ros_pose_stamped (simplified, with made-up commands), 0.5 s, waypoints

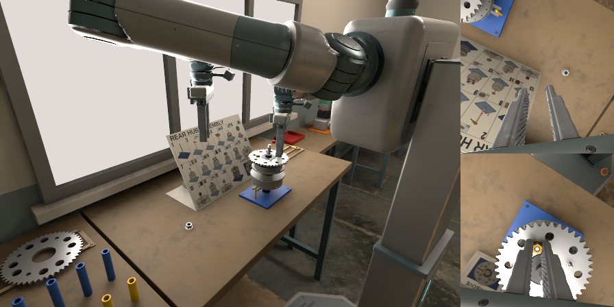R 366 19 183, 0 -1 -100, -52 85 -1, 13. L 440 316 297, 0 0 -100, -70 72 0, 27. Base. Camera -228 752 579, 71 -58 -40, -63 -78 1
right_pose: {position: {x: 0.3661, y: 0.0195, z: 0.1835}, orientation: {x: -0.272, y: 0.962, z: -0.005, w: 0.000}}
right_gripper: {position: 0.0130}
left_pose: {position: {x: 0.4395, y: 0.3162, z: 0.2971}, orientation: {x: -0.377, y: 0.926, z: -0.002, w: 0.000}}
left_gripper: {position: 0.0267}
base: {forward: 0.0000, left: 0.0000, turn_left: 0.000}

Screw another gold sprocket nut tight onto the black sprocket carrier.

right_pose: {position: {x: 0.3660, y: 0.0185, z: 0.1835}, orientation: {x: 0.365, y: 0.931, z: -0.005, w: -0.001}}
right_gripper: {position: 0.0000}
left_pose: {position: {x: 0.4396, y: 0.3162, z: 0.2970}, orientation: {x: -0.377, y: 0.926, z: -0.002, w: 0.000}}
base: {forward: 0.0000, left: 0.0001, turn_left: 0.000}
